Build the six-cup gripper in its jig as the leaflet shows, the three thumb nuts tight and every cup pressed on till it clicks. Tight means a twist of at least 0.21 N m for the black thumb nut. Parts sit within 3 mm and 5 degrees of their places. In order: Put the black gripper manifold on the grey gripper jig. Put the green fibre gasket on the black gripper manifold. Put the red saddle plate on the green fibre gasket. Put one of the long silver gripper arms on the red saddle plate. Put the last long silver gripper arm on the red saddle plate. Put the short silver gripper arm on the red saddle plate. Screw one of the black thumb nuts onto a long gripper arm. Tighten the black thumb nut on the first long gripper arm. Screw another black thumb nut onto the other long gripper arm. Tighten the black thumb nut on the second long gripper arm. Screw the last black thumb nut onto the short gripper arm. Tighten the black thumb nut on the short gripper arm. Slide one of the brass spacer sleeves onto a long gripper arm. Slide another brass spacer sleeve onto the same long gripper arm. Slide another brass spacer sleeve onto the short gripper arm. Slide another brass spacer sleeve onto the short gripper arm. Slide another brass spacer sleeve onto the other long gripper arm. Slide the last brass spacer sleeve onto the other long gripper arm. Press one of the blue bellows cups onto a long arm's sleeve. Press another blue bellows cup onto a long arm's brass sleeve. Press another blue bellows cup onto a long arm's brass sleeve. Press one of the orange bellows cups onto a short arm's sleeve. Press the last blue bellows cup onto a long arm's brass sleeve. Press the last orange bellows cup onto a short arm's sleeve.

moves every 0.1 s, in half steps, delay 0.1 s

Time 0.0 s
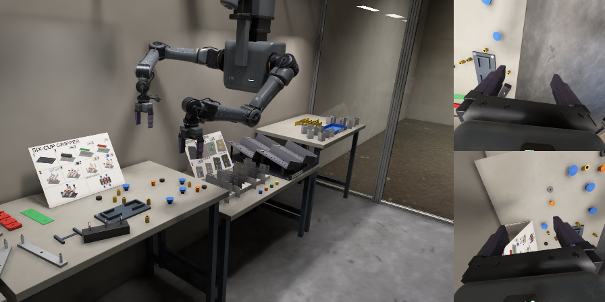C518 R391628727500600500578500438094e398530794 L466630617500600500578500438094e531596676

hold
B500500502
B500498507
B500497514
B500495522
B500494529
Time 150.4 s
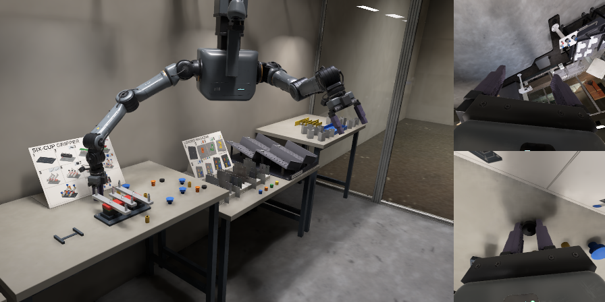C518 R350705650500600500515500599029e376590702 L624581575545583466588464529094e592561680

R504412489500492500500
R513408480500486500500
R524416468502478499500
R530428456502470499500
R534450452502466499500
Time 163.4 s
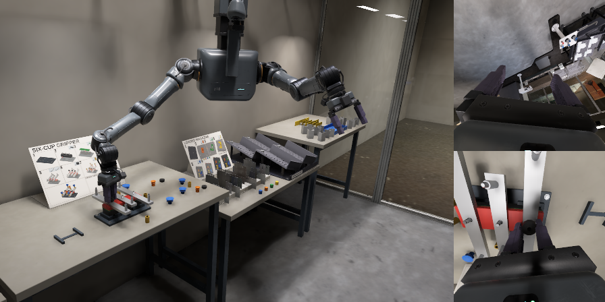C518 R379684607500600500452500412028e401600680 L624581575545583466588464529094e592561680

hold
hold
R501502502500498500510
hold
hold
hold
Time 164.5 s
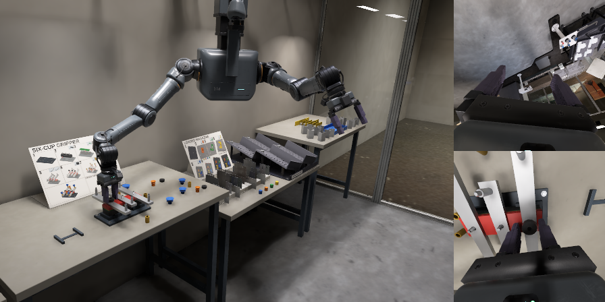C518 R380684607500600500450500414038e402603681 L624581575545583466588464529094e592561680

R499498498500400500500
R499498498500398500500
R499500503500398500500
R500500500500398500500
R500500500500398500500
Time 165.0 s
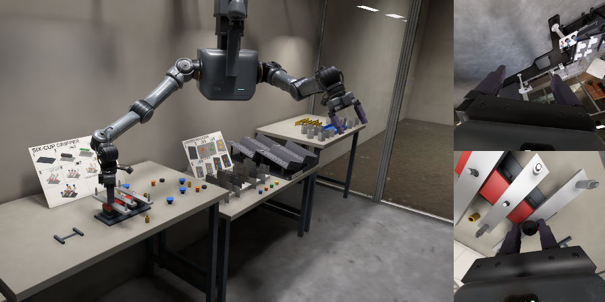C518 R379684607500600500550500414038e399597678 L624582575545583466588464529094e593561680

R500498500500398500500
R498500501500400500500
R500500500500400500500
R502500499500398500500
R500500500500398500500
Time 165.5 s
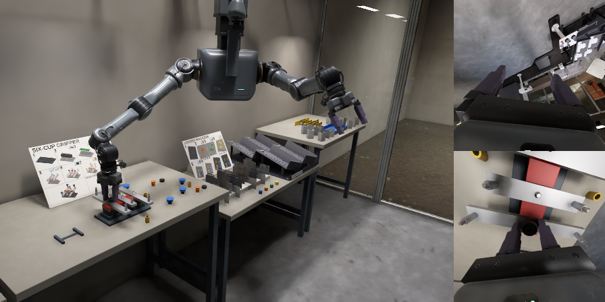C518 R380684607500600500599500484038e398593676 L624581575545583466588464529094e592561680

R500500500500398500500
R500500500500398500500
R500500500500398500500
R500498500500398500500
R500498500498398501500
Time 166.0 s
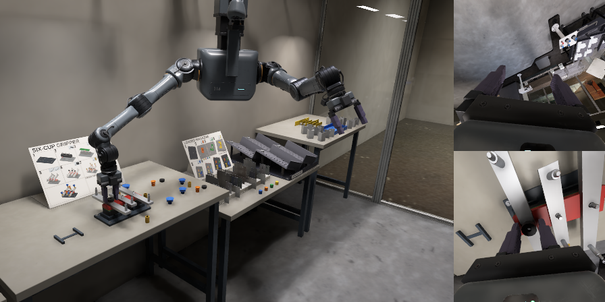C518 R380684607501600500568500573038e398590674 L624581575545583466588464529094e593561680

R499500498498398501500
R500502500500398500500
R502500499500400500500
R500500500500400500500
R498500501500398500500
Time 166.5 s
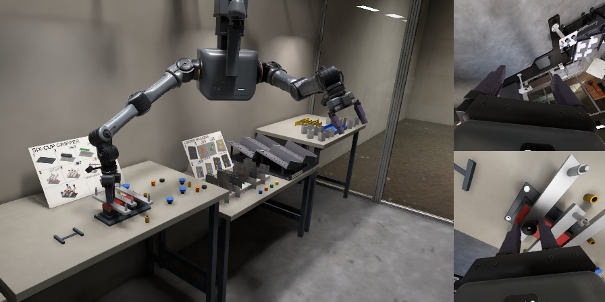C518 R380684607501600500477500597038e398588673 L624581575545583466588464529094e593561680

R499498498498398501500
R500500500498398501500
R501500502500398500500
R502500499500398500500
R499500498500398500500
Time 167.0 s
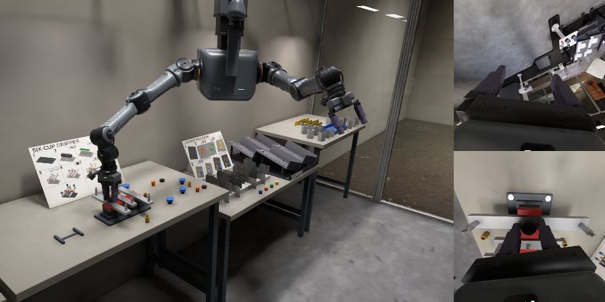C518 R380684607501600500406501535038e397585671 L624581575545583466588464529094e592561680

R500500500500398500500
R500500500498398501500
R500500500498398501500
R498500501500400500500
R500500500500412500500
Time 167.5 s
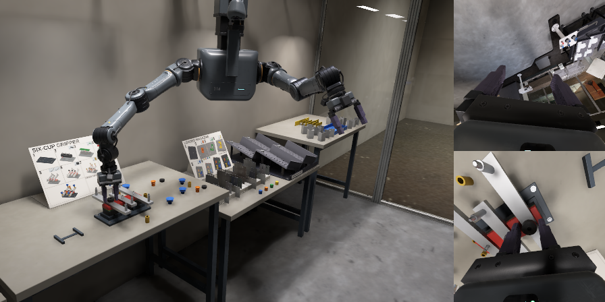C518 R379684607500600500419500441038e397583671 L624582575545583466588464529094e592561680

R502498499500450500500
hold
R500500500
hold
R500500500500500500462
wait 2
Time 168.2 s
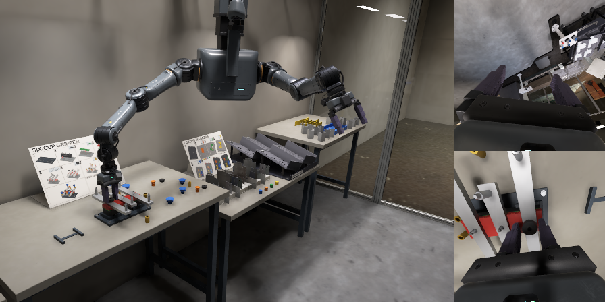C518 R380684607501600500442500419038e397582670 L624581575545583466588464529094e593561680

hold
hold
hold
R500500500500514500500
R500500500500552500500
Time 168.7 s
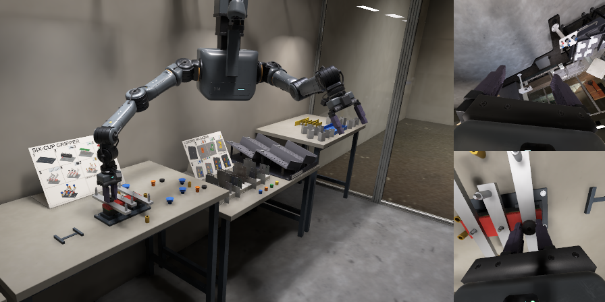C518 R380684607501600500438500421028e397582670 L624581575545583466588464529094e592561680

R500500500500588500500
R500500500500602500500
R500500500500604500500
R500500500500604500500
R498502501500604500500
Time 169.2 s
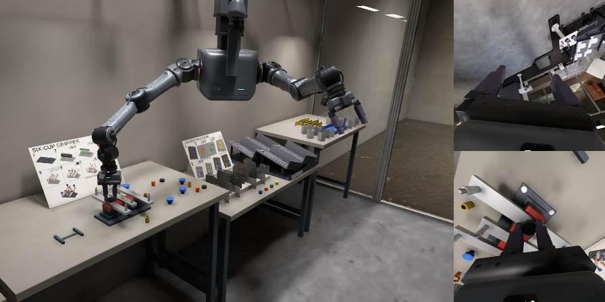C518 R380684607500600499400500493028e397584671 L624581575545583466588464529094e593561680

R498502501502604499500
R498502501502602499500
R498502501500602500500
R498502501500604500500
R498502501500604500500
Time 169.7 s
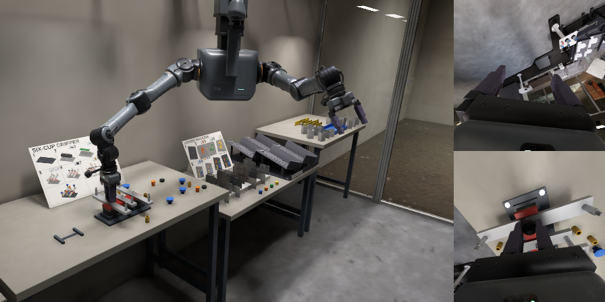C518 R380684607501600500448500585028e398586671 L624581575545583466588464529094e593561680

R498502501500604500500
R498502501500604500500
R498502501500604500500
R498502501500604500500
R499502503500604500500
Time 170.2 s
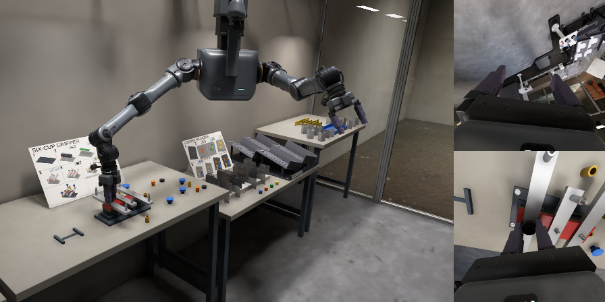C518 R380684607500600500543500590028e398588673 L624581575545583466588464529094e593561680

R499502503500602500500
R499502503502602499500
R499502503502602499500e502514508
R499502503500604500500
R499502503500604500500
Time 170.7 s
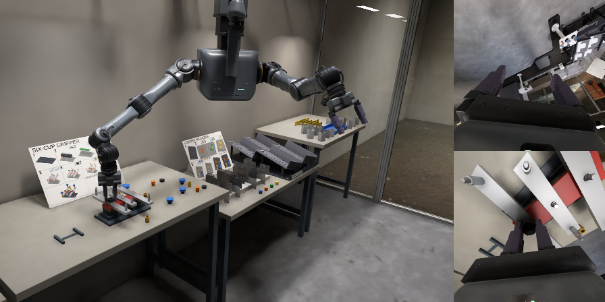C518 R380684606500600499599500513028e398592675 L624581575545583466588464529094e593561680

R499502503502604499500
R499502503502604499500
R499502503500604500500
R499502503500602500500
R499502503500602500500
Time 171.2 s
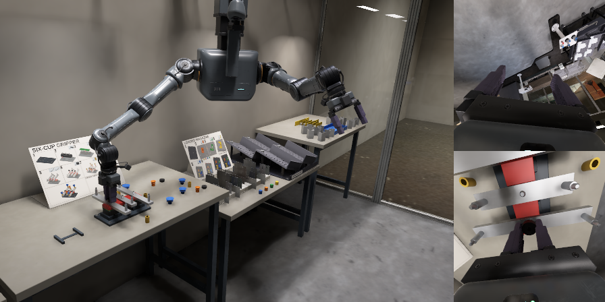C518 R380684606500600500565500424028e399595677 L624581575545583466588464529094e592561680

R501502502500604500500
R501502502499604498500
R501502502499602498500
R501502502500602500500
R501502502500604500500e517530516
